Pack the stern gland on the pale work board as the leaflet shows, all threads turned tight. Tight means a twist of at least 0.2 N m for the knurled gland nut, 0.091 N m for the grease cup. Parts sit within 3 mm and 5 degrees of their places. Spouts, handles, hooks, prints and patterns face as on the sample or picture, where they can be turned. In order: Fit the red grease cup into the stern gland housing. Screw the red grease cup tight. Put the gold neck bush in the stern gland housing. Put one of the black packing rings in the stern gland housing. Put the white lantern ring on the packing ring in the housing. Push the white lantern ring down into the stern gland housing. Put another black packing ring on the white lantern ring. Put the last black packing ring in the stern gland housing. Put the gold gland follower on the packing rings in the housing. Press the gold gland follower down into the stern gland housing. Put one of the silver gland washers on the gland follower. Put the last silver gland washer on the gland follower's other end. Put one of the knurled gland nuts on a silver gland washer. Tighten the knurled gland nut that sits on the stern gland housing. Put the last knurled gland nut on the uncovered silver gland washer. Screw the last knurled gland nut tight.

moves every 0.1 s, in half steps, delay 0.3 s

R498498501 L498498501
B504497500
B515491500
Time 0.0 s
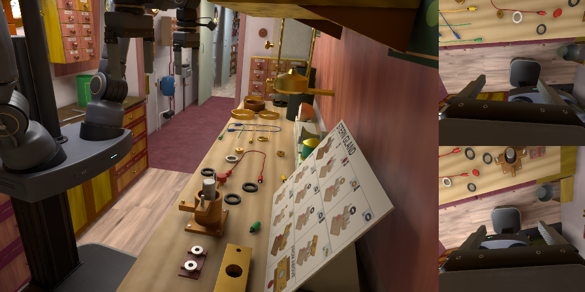C523 R453527421500600500464500407110e375476422 L474537509500600500464500407110e410478555

B530482500
B541476500
B547472499
R501502496 B545473499
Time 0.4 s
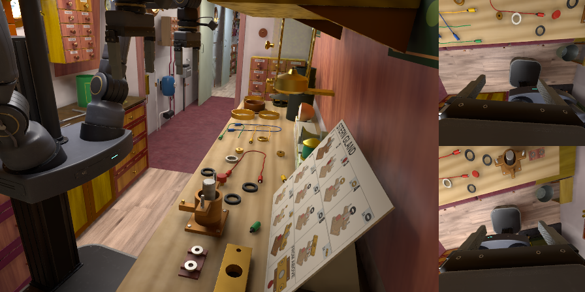C523 R457526417500600500464500407110e380476417 L478536505500600500464500407110e415478550

B537477500
B526484500
hold
hold
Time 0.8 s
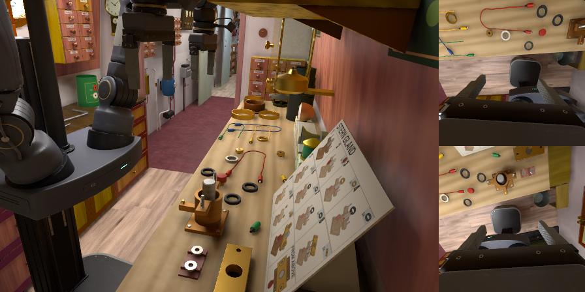C523 R471527398500600500464500407110e392476400 L492537487500600500464500407110e428478533

hold
L499500502
hold
hold
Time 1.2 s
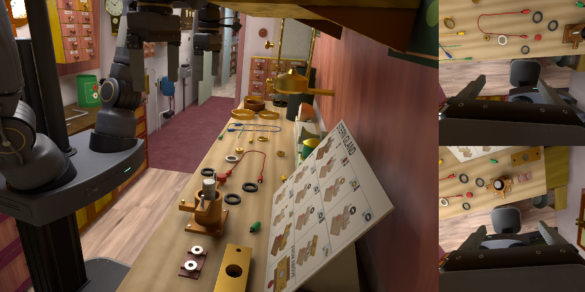C523 R471526397500600500464500407110e394476397 L493536486500600500464500407110e429478531

hold
hold
hold
hold
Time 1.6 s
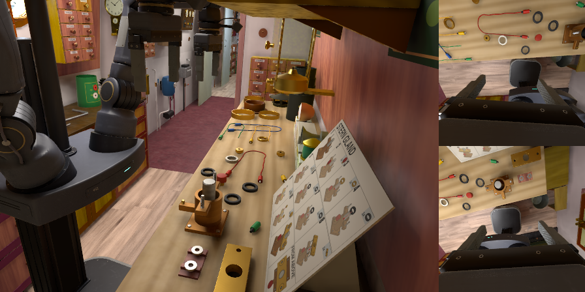C523 R472527396500600500464500407110e394476397 L493537485500600500464500407110e430478531

R481500478 L504518486500494500460
R464498456 L510540470500486500460
R444498431 L512566450500478500460
R434498417 L518578440499474498500
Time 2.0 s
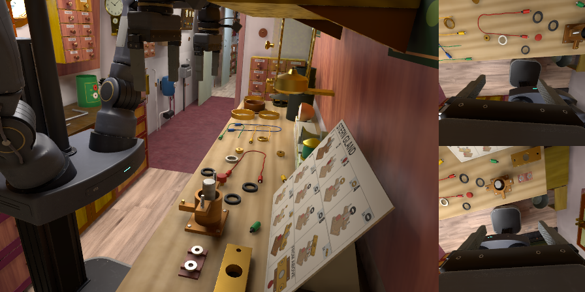C523 R470527394500600500464500407110e393476397 L494539483500600500467500406110e430478530

R427500407 L521588436499470498500
R427500407 L521586436499470498460
R428498411 L521586436500472500464
R428498413 L522588435500472500500
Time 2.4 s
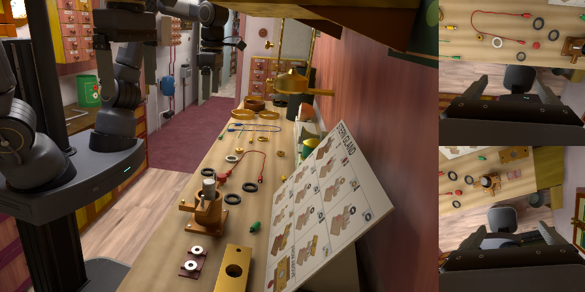C523 R459527379500600500464500407110e382476390 L498554473500600500483500401085e440479523

R441498426 L523588435499470498500
R455498447 L523588437499470498500
R475498472 L523588435498470499500
L522586439498472499500
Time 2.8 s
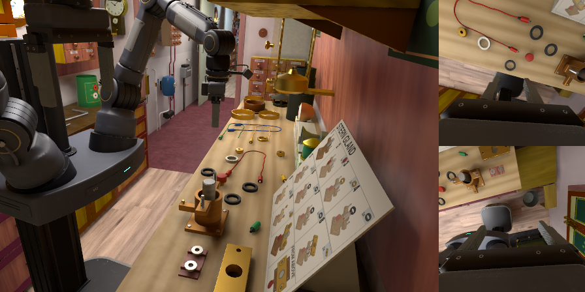C523 R445527361500600500464500407110e371478385 L502572459500600501504501400049e453482511

L515574458499480498500
R499498502 L508556477499490498500
L502530493
L500510500498498501500
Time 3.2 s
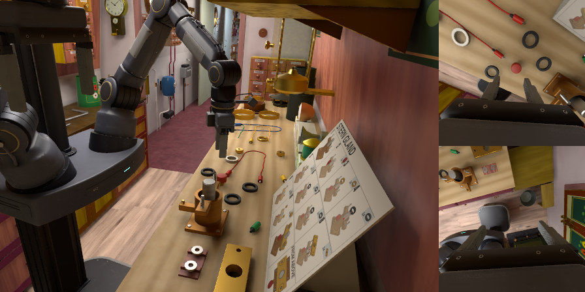C523 R443527357500600500464500407110e370478385 L507591447500600501523501403049e463488497

hold
hold
hold
hold
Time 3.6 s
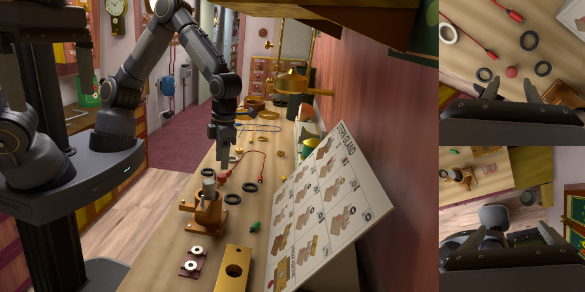C523 R442527357500600500464500407110e370478385 L507594446500600500524500403049e465490495

R497498503
L497496503
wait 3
L501522502
L503544503
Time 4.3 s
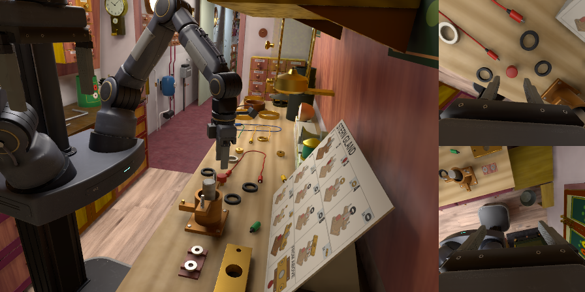C523 R442527358500600500464500407110e369478385 L507593446500600500524500403049e465490495

R499498502 L503554503
L502548501
L498538501
L498526501
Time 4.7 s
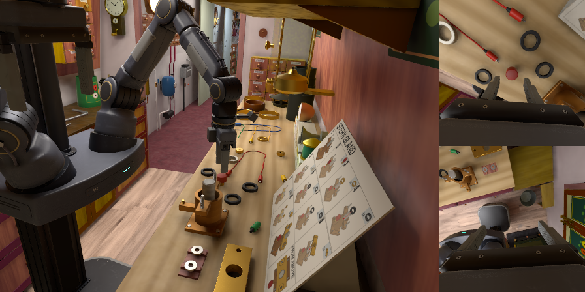C523 R442527358500600500464500407110e369478385 L508599446500600500524500403049e468493493

L499512502
hold
hold
L498498501500500500472
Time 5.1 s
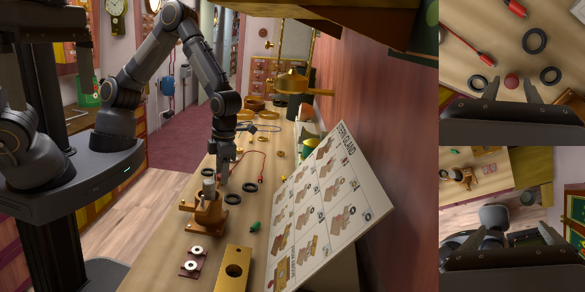C523 R442527358500600500464500407110e369478385 L508607446500600500524500403049e470495490

hold
hold
hold
hold
hold
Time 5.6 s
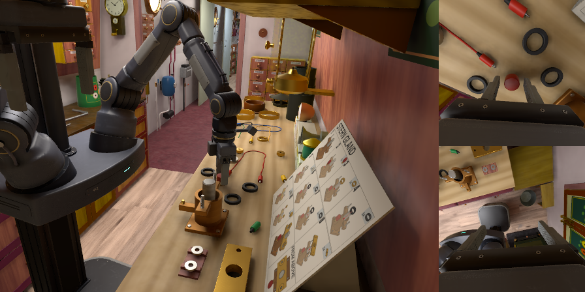C523 R442527358500600500464500407110e369478385 L508607446500600500524500403044e470495490

hold
hold
L498474501
L497448497
L488420481499496498500
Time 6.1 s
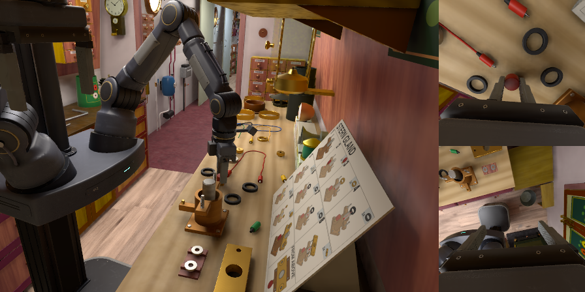C523 R442527358500600500464500407110e369478385 L508606446500600500524500403029e470495490

L477412463500488500500
L464422442500462500500
L456446428500434500500
L450468417500420500500
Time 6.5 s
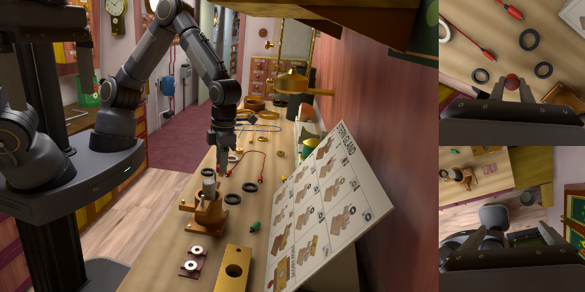C523 R442527358500600500464500407110e369478385 L506593442500600500528500404029e464490492

L447482413500416500500
L446488408500414500500
L446492410500416500500
L446500410500414500500e468516428
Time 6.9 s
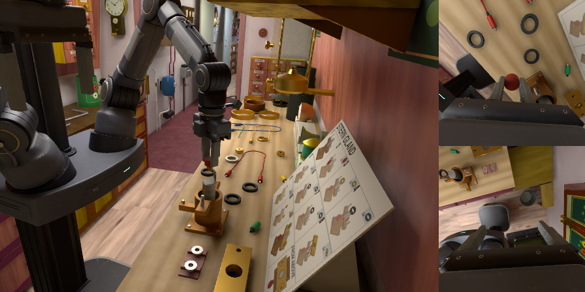C523 R442527358500600500464500407110e369478385 L496585426500600500572500430029e456488481

L451508419500422500500
L464526442500448500500
L481538472
L494530493498496499500
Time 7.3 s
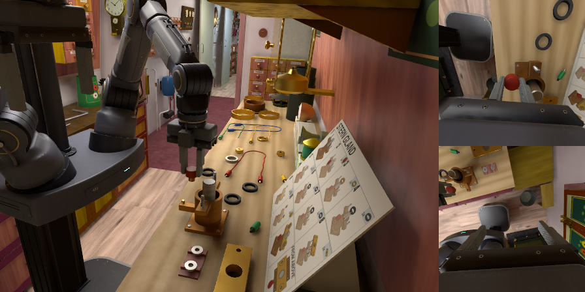C523 R442527357500600500464500407110e369478385 L486585407499600501598501482029e449491467

hold
hold
hold
hold
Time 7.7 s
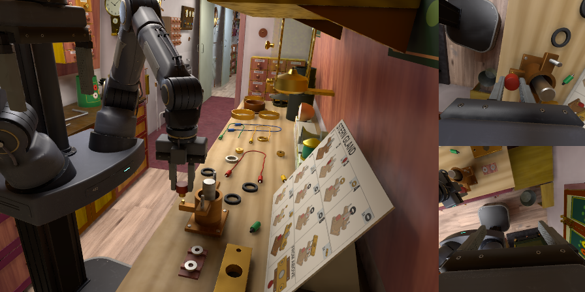C523 R442527358500600500464500407110e369478385 L483591403500600500600500491029e448493462

L501502504
L503506503
L503508503
L501508504
L499508502
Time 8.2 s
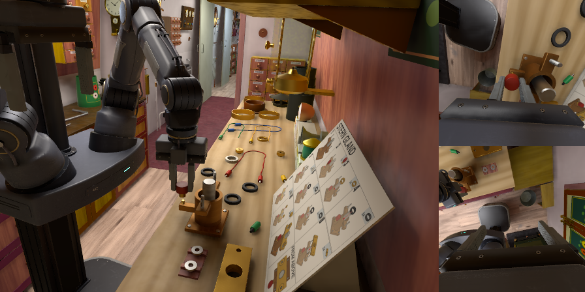C523 R442527357500600500464500407110e369478385 L484591403500600500600500491029e449493462

L499508502
L499506502
L499506502
L499508502
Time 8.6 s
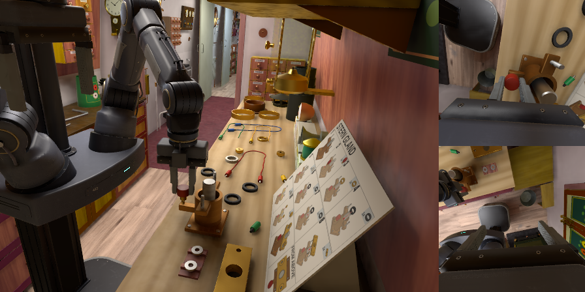C523 R442527357500600500464500407110e369478385 L484593403500600500600500491029e449494461

L499508502
hold
hold
L501504502500544500500
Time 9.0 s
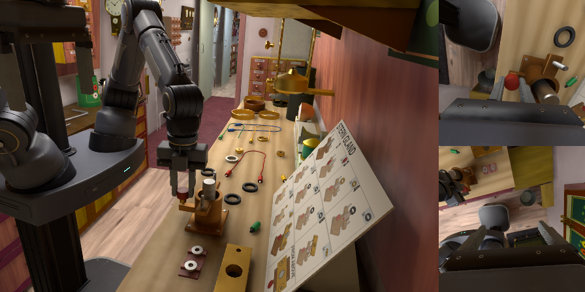C523 R442527357500600500464500407110e369478385 L484595403500600500600500491029e450495461

L501504504500590500500
L501504504500612500500
L501504504500614500500
L501504504500614500500
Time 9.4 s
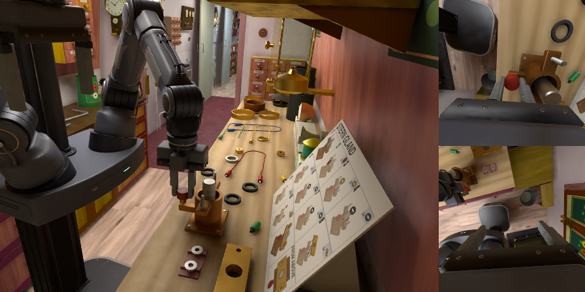C523 R442527358500600500464500407110e369478385 L484595403500600500593500462029e452495462

L501504502500614500500
L501504502500614500500
L501504502500616500500e537516520
L501504502500616500500
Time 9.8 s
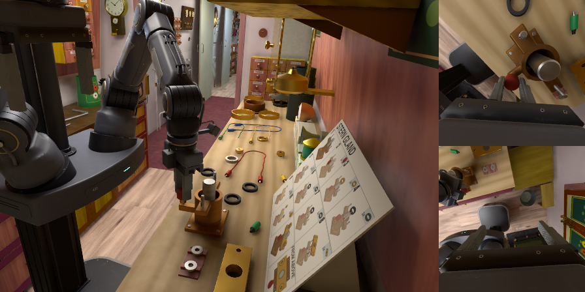C523 R442527357500600500464500407110e369478385 L484595403500600500538500408029e458496466

L501504502500614500500
L501504502500614500500
L501504502500616500500
L501504502500614500500
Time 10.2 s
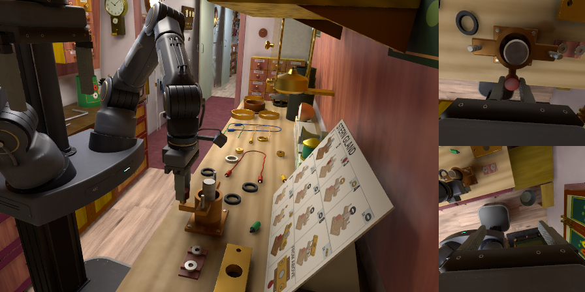C523 R442527358500600500464500407110e370478385 L484595403500600500460500408029e465499470

L501504502500616500500
L501504502500614500500
L501504502500614500500e534526515
L501504502500614500500
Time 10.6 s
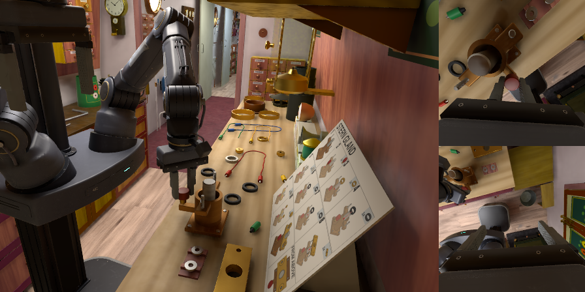C523 R442527358500600500464500407110e369478385 L484595403500600500406500466029e470502473

L501504502500616500500
L501504502500614500500
L499504502500612500500
L499504502500612500500
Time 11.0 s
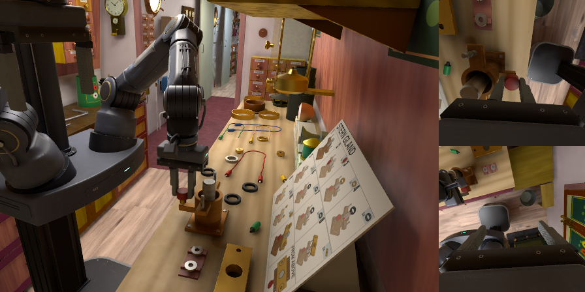C523 R442527358500600500464500407110e369478385 L484595403500600500410500544029e476507476

L499504502500612500500
L499504502500614500500e526532509
L499504502500614500500
L499504502500614500500
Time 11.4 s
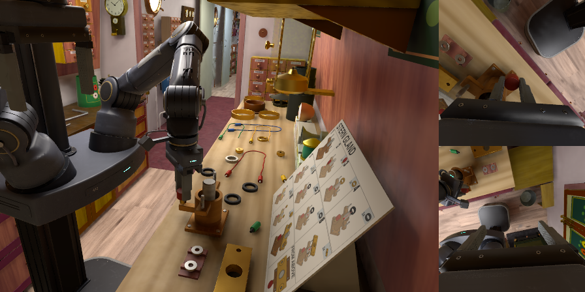C523 R442527357500600500464500407110e369478385 L484595403500600500469500595029e480511478

L499504502500608500510
L499504502500586500505
L499504502500554500500
L499504502500514500500
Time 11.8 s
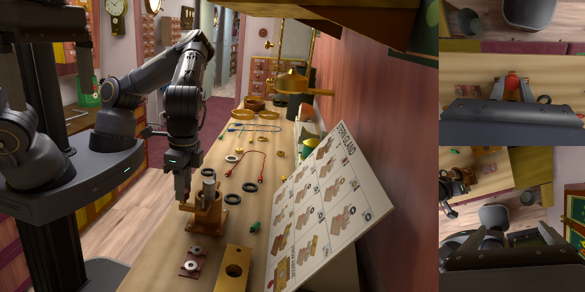C523 R442527358500600500464500407110e369479385 L484595403500600500546500589029e484516479

L499500502500476500500
L499496502500434500500e495492497
L499498502500404500500
L501498502500388500500
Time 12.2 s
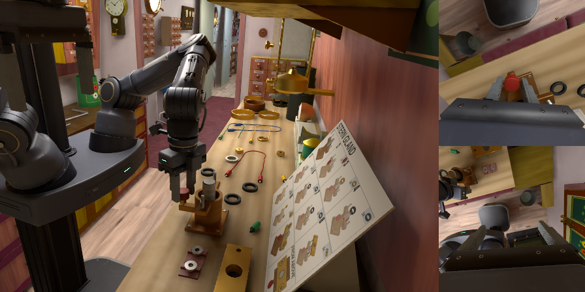C523 R442527357500600500464500407110e369479385 L484596403500600500558500582034e485517479

L501498502500382500500
L498498501500384500500
L499500502500384500500
L499498502500382500500e481480491
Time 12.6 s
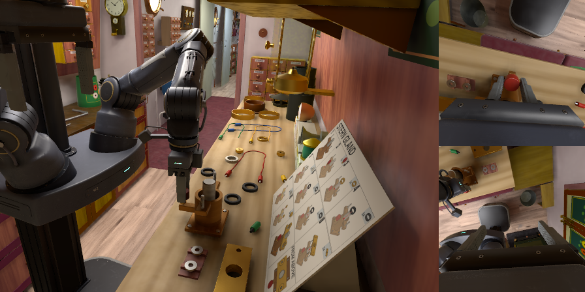C523 R442527357500600500464500407110e369478385 L484596403500600500487500599034e482513478

L499498502500382500500
L499498502500382500500
L499498502500382500500
L499498502500382500500
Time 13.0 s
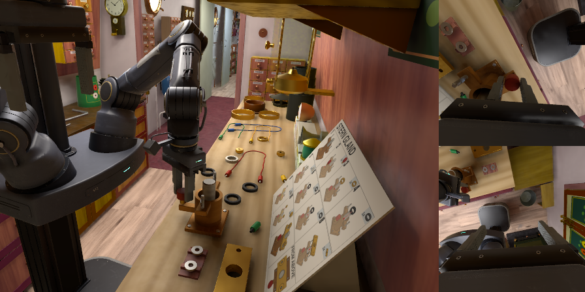C523 R442527357500600500464500407110e369479385 L484596403500600500418500558034e477508476

L499500502500382500500
L499498502500386500500
L499498502500386500500e477486486
L499498502500382500500
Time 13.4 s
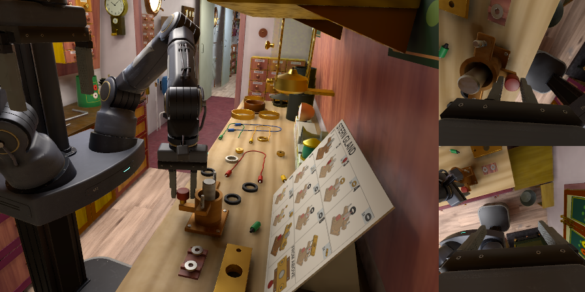C523 R442527357500600500464500407110e369479385 L484596403500600500403500477034e471503473

L499498502500382500500
L499498502500382500500
L499498502500384500500
L501498502500384500500
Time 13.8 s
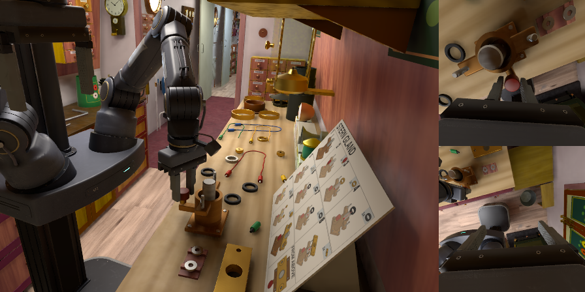C523 R442527357500600500464500407110e369479385 L484596403500600500460500408034e466500470

L501498502500386500500
L499500502500386500500e474492483
L497500503500382500500
L497500503500382500500
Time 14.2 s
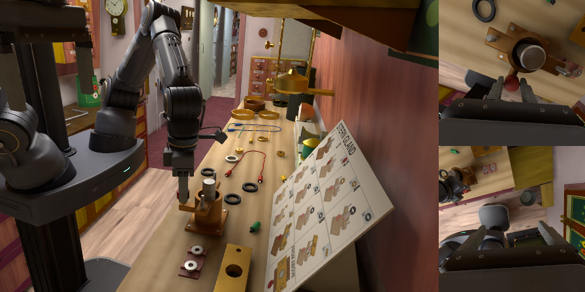C523 R442527357500600500464500407110e369479385 L484596403500600500530500405034e459497466

L499498502500382500500
L501498502500384500500
L501498502500390500491
L499498502499414498500
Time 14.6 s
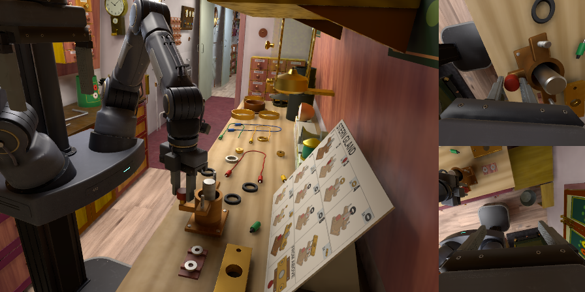C523 R442527357500600500464500407110e369478385 L484596403499600500591501460034e453495462

L499498502499446498500
L501500502500474500500
hold
hold
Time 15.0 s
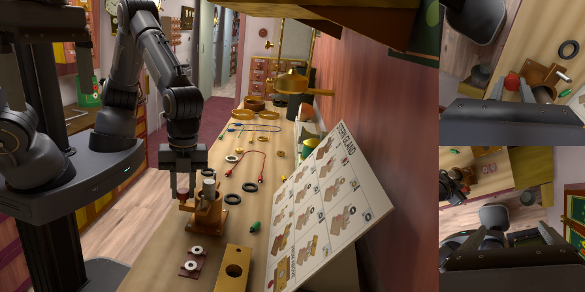C523 R442527357500600500464500407110e369478385 L484596403500600500598500520030e447495459

hold
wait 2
L499500502500544500500e520502513
L499500502500590500500
L499500502500612500500
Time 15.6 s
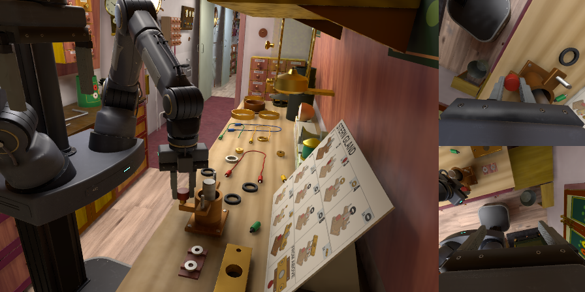C523 R442527357500600500464500407110e369478385 L484596403500600500597500524029e447495458

L499500502500612500500
L501500502500612500500
L501500502500610500500
L501500502500612500500
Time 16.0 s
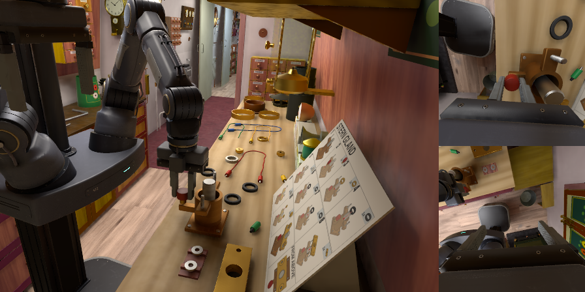C523 R442527357500600500464500407110e369478385 L484596403500600500590500456029e453496462

L501500502500612500500
L501500502500610500500
L501500502500612500500e537514520
L501500502500610500500
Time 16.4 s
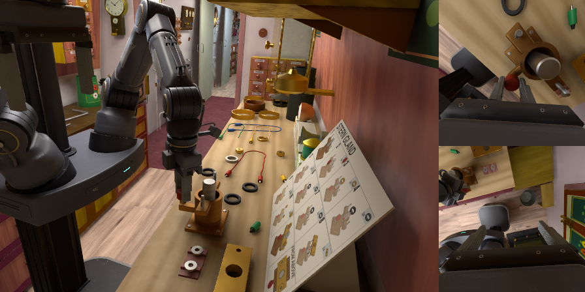C523 R442527358500600500464500407110e369478385 L484596403500600500533500406029e459497466

L501500502500612500500
L501500502500614500500
L501500502500614500500
L501500502500610500500
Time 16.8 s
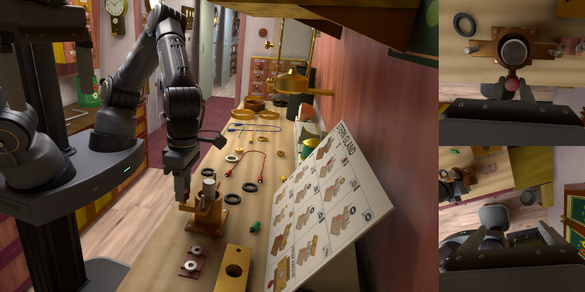C523 R442527358500600500464500407110e369478385 L484596403500600500456500410029e466500470

L501500502500610500500
L501500502500612500500
L501500502500610500500
L501500502500610500500e529526514
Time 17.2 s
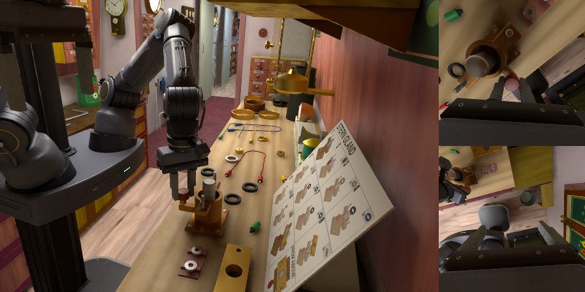C523 R442527357500600500464500407110e369478385 L484596403500600500405500470029e471503473

L501500502500612500500
L501500502500610500500
L499500502500614500500
L499500502500612500500
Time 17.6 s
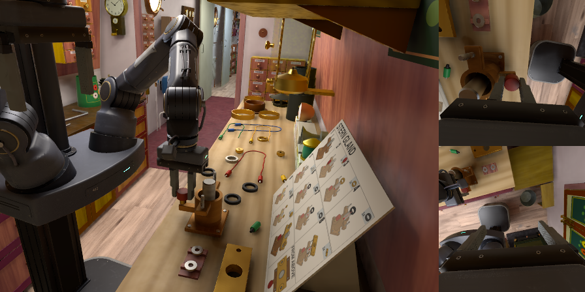C523 R442527357500600500464500407110e369479385 L484596403500600500411500545029e477507476

L499500502500610500500
L499500502500610500500e525530507
L499500502500610500500
L499500502500612500500
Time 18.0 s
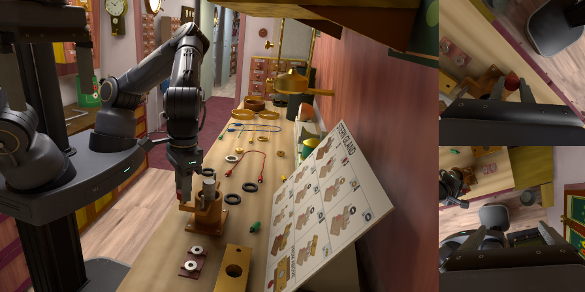C523 R442527357500600500464500407110e369479385 L484596403500600500471500596029e481512478

L499500502500608500510
L499500502500584500505
L499500502500550500500
L499500502500512500500
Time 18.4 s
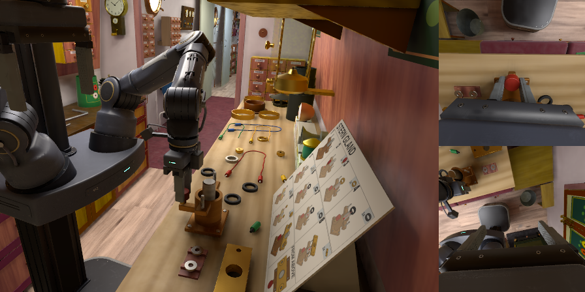C523 R442527357500600500464500407110e369478385 L484596403500600500554500584029e485517479

L499500502500476500500
L499498502500432500500
L499498502500402500500e488484495
L498496501500386500500
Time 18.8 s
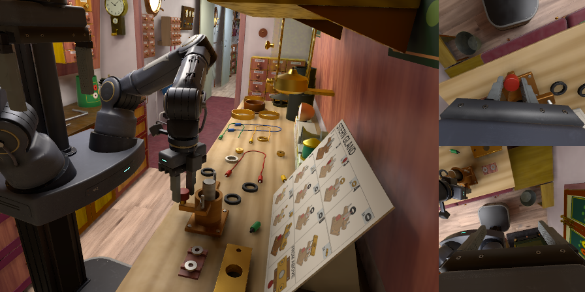C523 R442527357500600500464500407110e369478385 L484596403500600500559500581034e485517479

L499498502500384500500
L498498501500382500500
L499498502500382500500
L499498502500384500500e481480491
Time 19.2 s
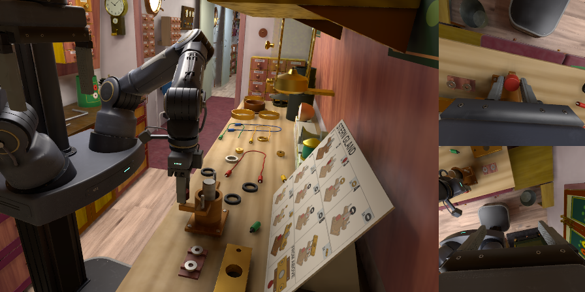C523 R442527357500600500464500407110e369479385 L484596403500600500488500599034e482513478

L499498502500382500500
L499500502500384500500
L499498502500384500500
L499498502500384500500
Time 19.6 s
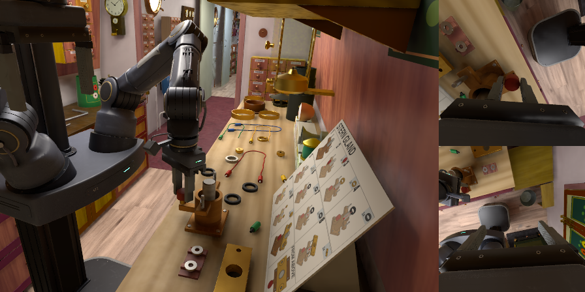C523 R442527357500600500464500407110e369479385 L484596403500600500418500557034e477508476

L499498502500382500500e477482486
L499498502500380500500
L499498502500382500500
L499498502500384500500
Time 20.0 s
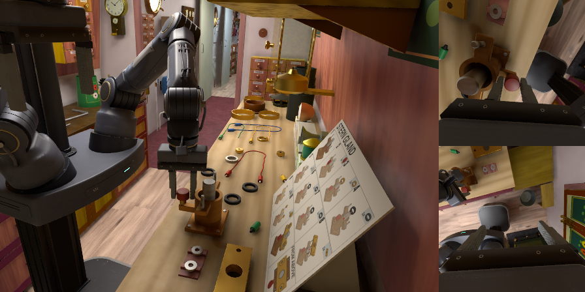C523 R442527357500600500464500407110e369478385 L484596403500600500402500478034e472504473

L499498502500384500500
L499498502500382500500
L499498502500382500500e475490485
L499498502500384500500
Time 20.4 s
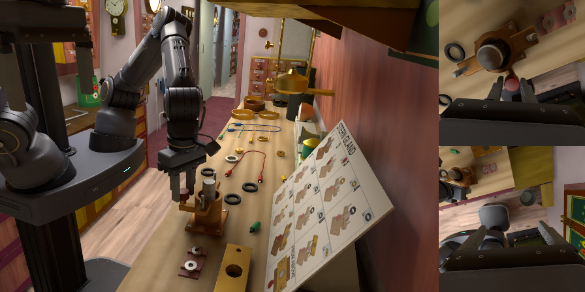C523 R442527357500600500464500407110e369478385 L484596403500600500450500413034e466500470

L499500502500382500500
L499498502499382498500
L499498502500384500500
L499498502500382500500
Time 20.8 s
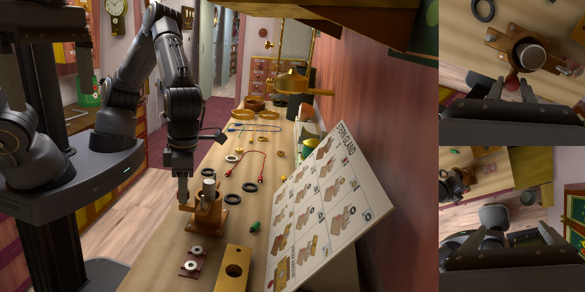C523 R442527357500600500464500407110e369479385 L484596403500600500531500405034e460497467

L499500502500382500500
L499498502499384498500
L499498502500388500491e472498481
L499498502500414500500
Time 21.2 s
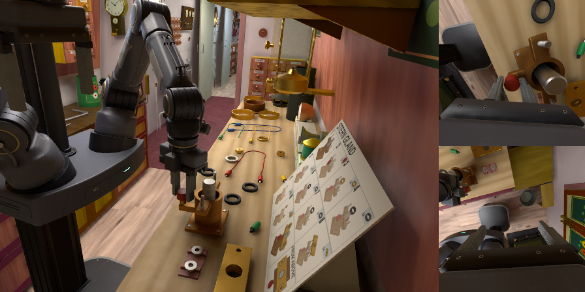C523 R442527357500600500464500407110e369479385 L484596403500600500591500459034e453496462

L499500502500444500500
L499500502500474500500
L499500502500492500500
L499498502
